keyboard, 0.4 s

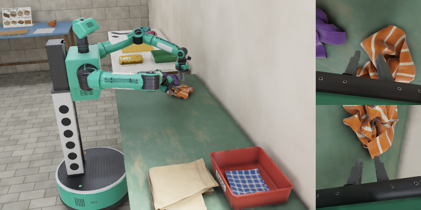R 96 896 2008, 58 73 36, 62 -68 38, 26. L 163 883 2221, 0 100 0, 59 0 -81, 35. Base. Camera 968, -1 45 89, 100 3 0

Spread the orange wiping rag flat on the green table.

R> d16 f21 s1 i2 q11 l4 L> f17 q1
